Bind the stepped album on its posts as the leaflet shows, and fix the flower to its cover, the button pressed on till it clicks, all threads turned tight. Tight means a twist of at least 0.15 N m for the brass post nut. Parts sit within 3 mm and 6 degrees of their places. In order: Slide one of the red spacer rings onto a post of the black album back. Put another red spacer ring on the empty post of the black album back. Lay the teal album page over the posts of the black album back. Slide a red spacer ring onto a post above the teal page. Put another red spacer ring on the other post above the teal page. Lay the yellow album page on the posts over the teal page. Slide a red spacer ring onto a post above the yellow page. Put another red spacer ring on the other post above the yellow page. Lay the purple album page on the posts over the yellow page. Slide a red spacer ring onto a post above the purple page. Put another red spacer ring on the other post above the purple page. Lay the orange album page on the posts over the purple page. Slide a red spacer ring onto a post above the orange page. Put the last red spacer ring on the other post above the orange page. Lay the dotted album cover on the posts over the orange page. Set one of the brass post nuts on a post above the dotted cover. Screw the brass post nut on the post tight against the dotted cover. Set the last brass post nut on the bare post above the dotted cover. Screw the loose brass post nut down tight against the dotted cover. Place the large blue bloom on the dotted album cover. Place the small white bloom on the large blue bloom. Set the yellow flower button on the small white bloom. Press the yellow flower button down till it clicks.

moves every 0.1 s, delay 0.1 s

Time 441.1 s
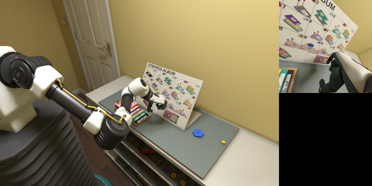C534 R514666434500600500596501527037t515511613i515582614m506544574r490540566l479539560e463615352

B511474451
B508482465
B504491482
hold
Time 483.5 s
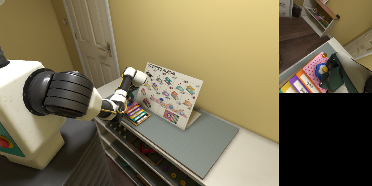C534 R463675476500600500415500552014t517526606i517567607m507543573r490542563l478540557e456625393

R507489493
R510494491r500499501
R508499492r500499501l501499501
R505503495
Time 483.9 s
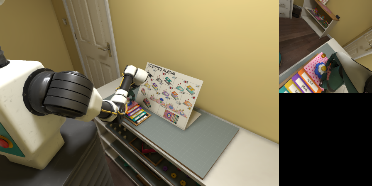C534 R466671474500600500415500552013t517527606i517567607m507543574r490542565l478540559e457626391

R501504498r500499501
R499504499
R499505499
R499507499
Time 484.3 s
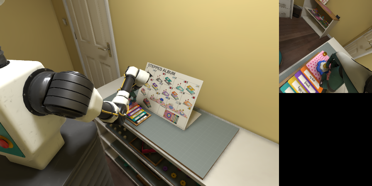C534 R467673473500600500415500552013t517527606i518567606m507543574r490540566l479539559e458627390

R500508498i499501503
R500510498
R501512498i499502504
R501512498i499503505
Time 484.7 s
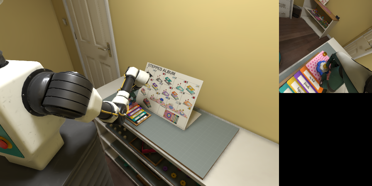C534 R467673473499600501415499552012t517527606i518565605m507543574r490540566l479539559e459627391

R502512497i498504506
Ri498505506
Ri498505507
Ri498506507
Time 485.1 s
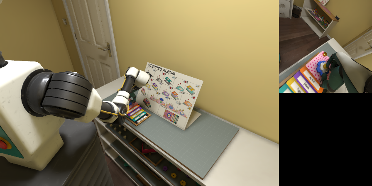C534 R467674473499600502415498552012t517527606i518565605m507543574r490540566l479539559e459627391

R501511497i498506508
R501507498i498507508
R500502498
R496497500i498508507
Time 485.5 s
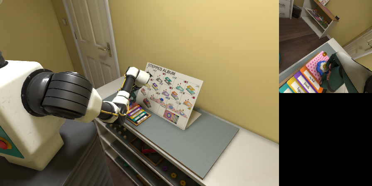C534 R467673473499600502415498552012t517527606i518565607m507543574r490540566l479539559e459627391

R492494503
R487498506
R487504506i499505501
R492507504i501497496
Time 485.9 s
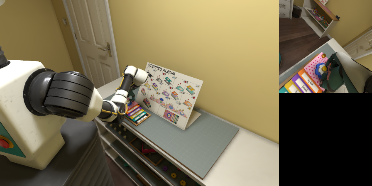C534 R464673475500600500415500552016t517527606i516573613m507543574r490540566l479539559e456626392

R497506500i501495495
R499504499i501495496
hold
hold
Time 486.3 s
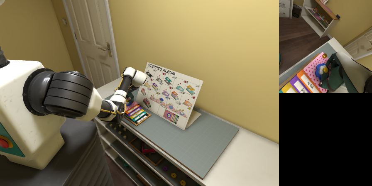C534 R463675475500600500415500552013t517527606i517567608m507543574r490540566l479539559e456626392

hold
R498498499t500503500i501495500
hold
Ri501495500
Rt500503500i500495500
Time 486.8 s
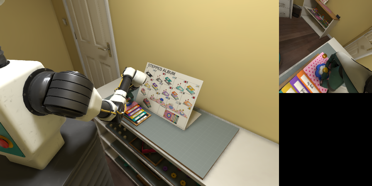C534 R463675475500600500415500552008t517529607i518562608m507543574r490540566l479539559e456626392

Rt500501500i500495500
Rt500497500i500497500
Rt500501499i500498498
Rt501504498i501496497m500500497r500500497l500500497
Rl501500497
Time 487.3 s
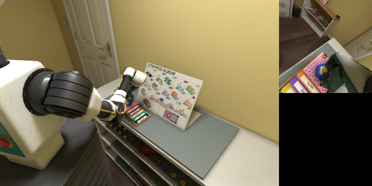C534 R463675475500600500415500552006t517530606i518560608m507543573r490540565l479539559e456626392

Rt500504498i501495498m500500497r500500497
Ri501494498m500500497r500500497l501501498
Rm500500497l500500498
Rm500500497r500500497l500500498
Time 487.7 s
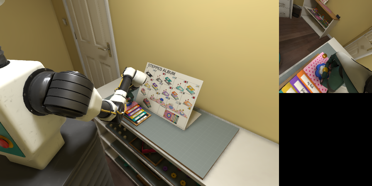C534 R463675475500600500415500552005t518532606i518560608m507543569r490540561l479540555e456626392

Rm500500497r500500497l500500498
hold
R499496500m500500497r500501498l500501498
hold
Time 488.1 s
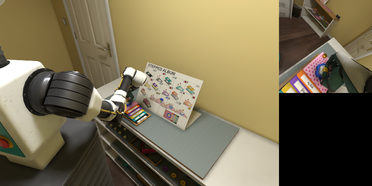C534 R463675475500600500415500552005t518532606i518560608m507543566r490540559l479540553e456626392

R499496499
Rm500501498r499501498l500501499
hold
hold
Rm500501500r500502499
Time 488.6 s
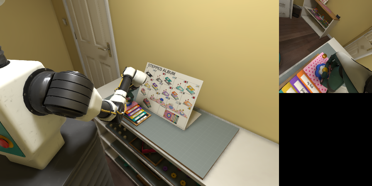C534 R463675475500600500415500552005t518532607i518560609m507544563r490541556l478541552e456626392

hold
hold
R498498500
R498499500
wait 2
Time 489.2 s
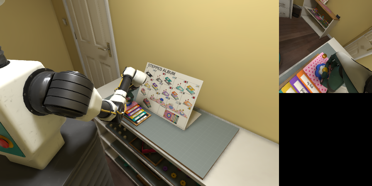C534 R463675475500600500415500552006t518532607i518560609m507545563r490543556l478542551e456626392

Rt500501499i501496497r500500501
Rt500500499i501497498m500499502r500499502l501499501
Rm500499503r500499503l501499502
Ri500496498m500499504r500499503l501499502
R499498499l500500502
